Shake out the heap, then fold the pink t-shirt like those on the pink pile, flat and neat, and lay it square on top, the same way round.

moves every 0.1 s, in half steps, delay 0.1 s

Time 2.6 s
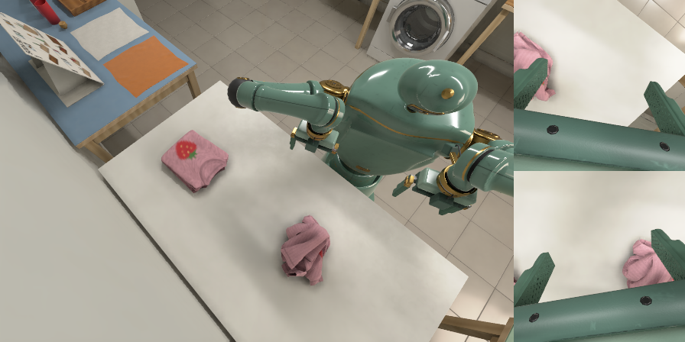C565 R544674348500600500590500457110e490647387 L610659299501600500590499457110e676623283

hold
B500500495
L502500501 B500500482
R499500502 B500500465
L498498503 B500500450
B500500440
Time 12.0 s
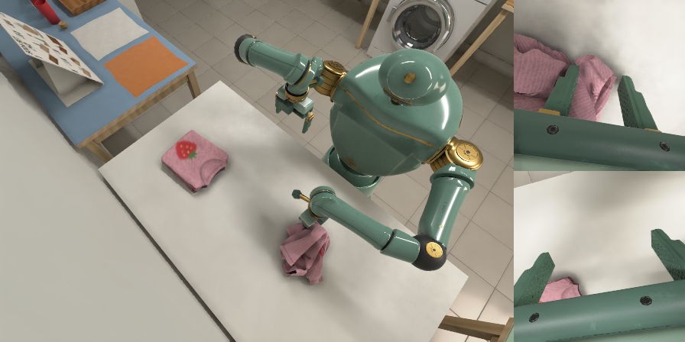C565 R531674380500600500571500429110e494647435 L551731306500600500577500564045e613671269

hold
L502502501500500500492
hold
hold
L502502501501500498490
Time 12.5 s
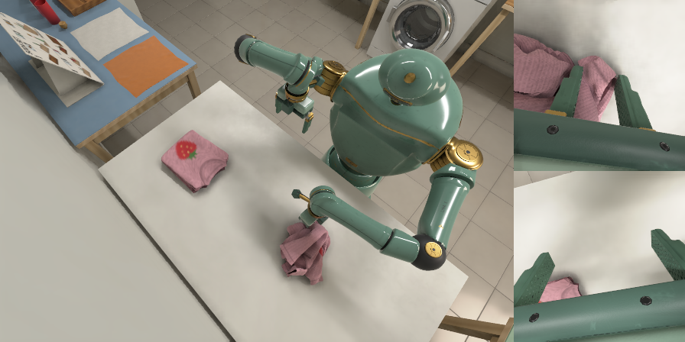C565 R531674380500600500571500429110e494647435 L551731306500600499577501564037e613671269

L502502501501500498490
hold
L502504501500500500492
hold
hold
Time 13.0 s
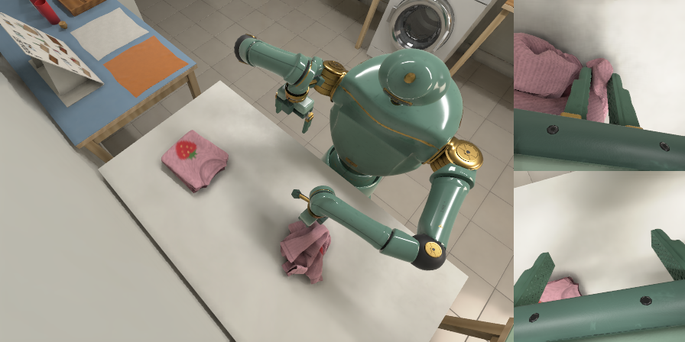C565 R531674380500600500571500429110e494647435 L551732306500600499577501564020e612671270

L502504501501500498493
hold
hold
L502504501502500501494
hold
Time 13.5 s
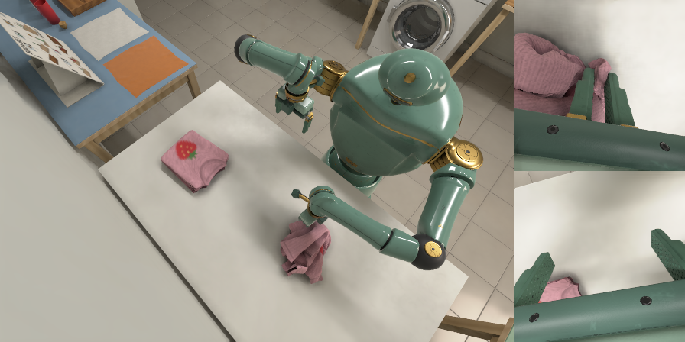C565 R531674380500600500571500429110e494647435 L551732306500600500577500564006e612671270

hold
L500506503
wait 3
L502506501501500498500
hold
hold
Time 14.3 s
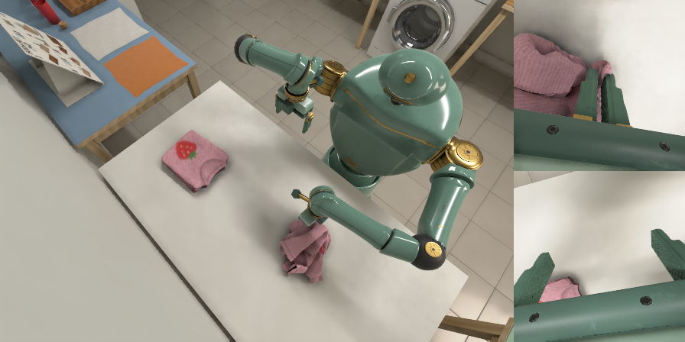C565 R531674380500600500571500429110e494647435 L551732306500600500577500564006e612671270

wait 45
L503494502
L504478501
L506460499
L508446499500500500495
L510442500
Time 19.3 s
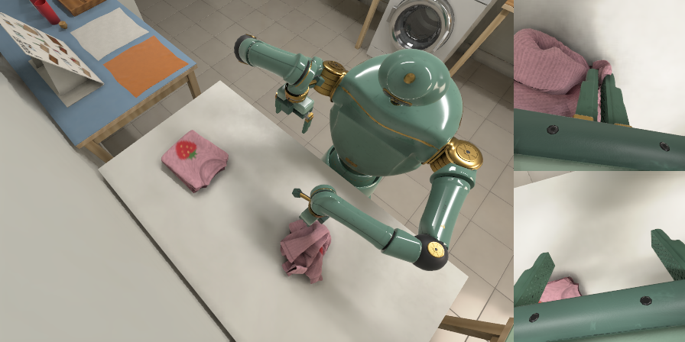C565 R531674380500600500571500429110e494647435 L552726306500600500577500564005e613666269

L510442500
L508440499
L511440498
L511442498
L508444499
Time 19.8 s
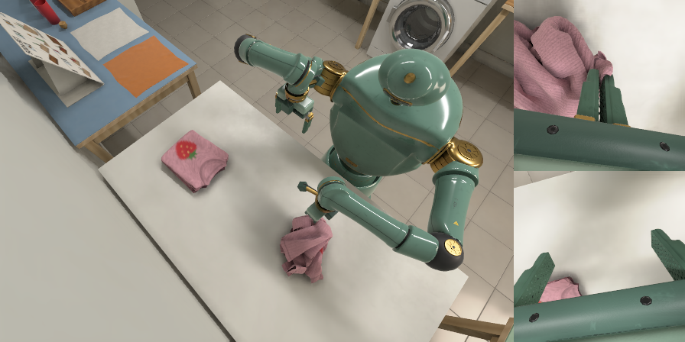C565 R531674380500600500571500429110e494647435 L554710306500600500577500564004e616656269

L506454499
L506466499
L504482501
L502494501
hold
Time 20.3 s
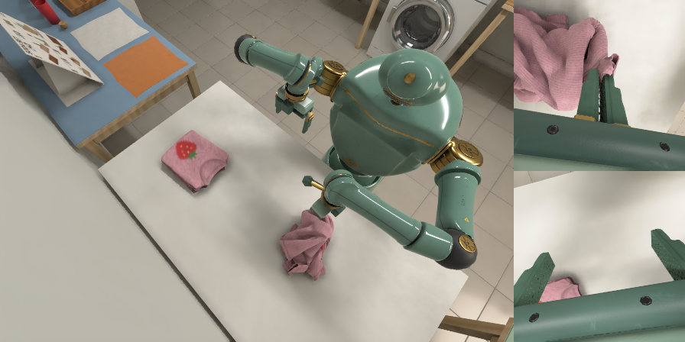C565 R531674380500600500571500429110e494646435 L555701305500600500577500564004e617651269

hold
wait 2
R502492501 L502492501
R503482502e506482505 L502482501e505478506
R503472502e510468510 L502470501e509460512
R505464504499500502500e512458511 L503460502499500502500e511450516
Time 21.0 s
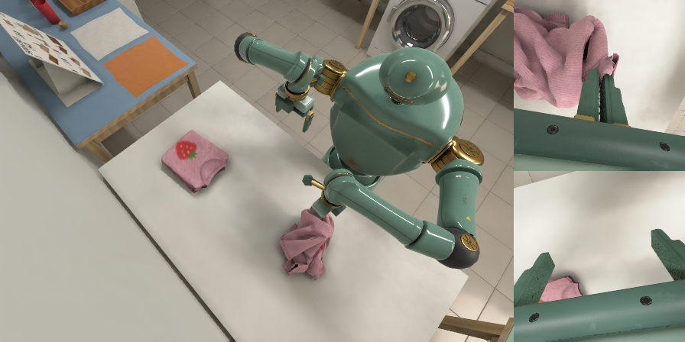C565 R531671380500600500571500429110e495643436 L555697305500600500577500564004e618647270

R503456502e513454512 L503454502e512444517
R502448501e514448511 L502446501e511438518
R502450501e514450511 L502448501e510444517
R502458501e511458508 L500458500e506456515
R500460500e510460507 L500462500e506458515
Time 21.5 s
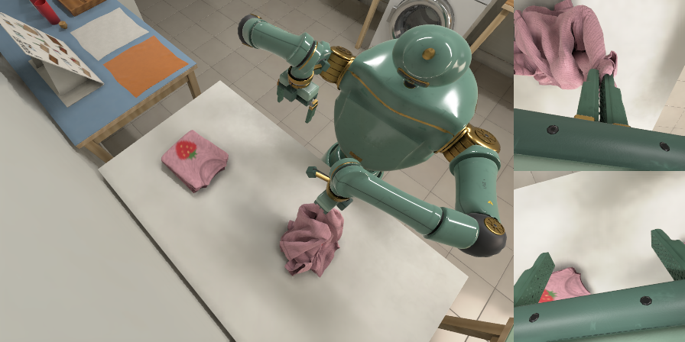C565 R532658381500600500571500429110e499630439 L556684306500600500577500564004e621632275

R500456500e511454508 L502456501499500502500e508450516
R502454501e513450510 L502452501e508446516
R502458501e511454508 L502458501e506452515
R500460500e511454508 L500460500e505454514
R500458500e511454508 L500458500e504452515
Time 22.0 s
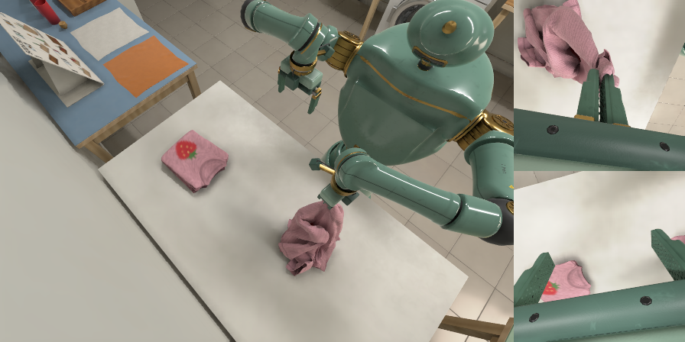C565 R532648381500600500571500429110e501620440 L556674306499600499577501564004e622621278

R502458501e510456507 L502458501e505456514
R502458501e510456507 L502458501e505454514
R500458500e511454506 L500458500e504454515
R500462500e509458504 L500460500e503458512
R500462500e508458506 L500462500e503458512
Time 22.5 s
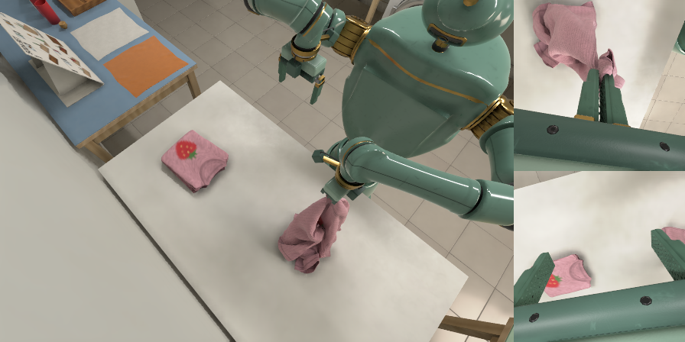C565 R532635381500600500571500429110e505605442 L556662306499600500577501564004e624607283

R500458500e509454504 L500460500e502456514
R500458500e509454504 L502458501e502456514
R500460500e508458503 L502460501500500500500e503458512
R500462500e508458503 L500462500e502458511
R500462500e508456503 L500460500e502456511
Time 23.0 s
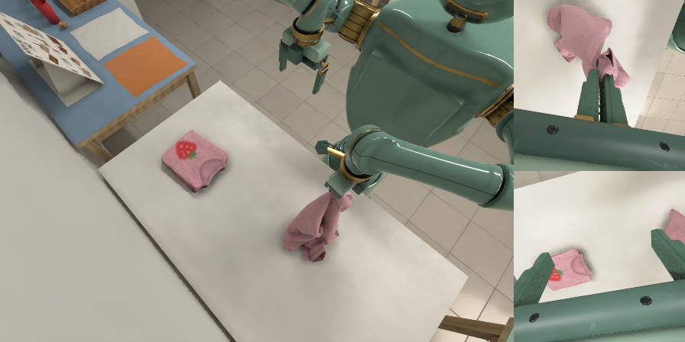C565 R531625381500600500571500429110e507593444 L556651306500600500577500564004e625595286

R500466500e506458505 L500464500e502458511
R500474500e505464504 L500474500e501466508
R500486500e503478502 L500486500e498478506
L500494500500500500500
hold
